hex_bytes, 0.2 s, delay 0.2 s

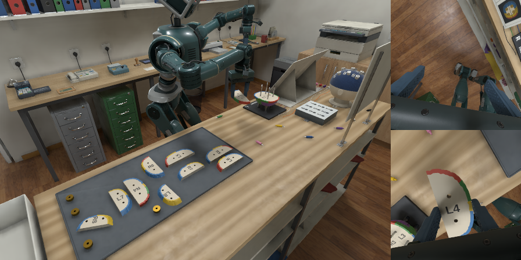R 207 466 1003, -1 100 0, -97 -1 -23, 57. L 323 358 1535, 0 100 0, -12 0 -99, 110. Base. Camera 642, -1 56 83, 100 2 0

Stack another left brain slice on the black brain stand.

6E154B7BB8067F868E937800800800800800800000800800800
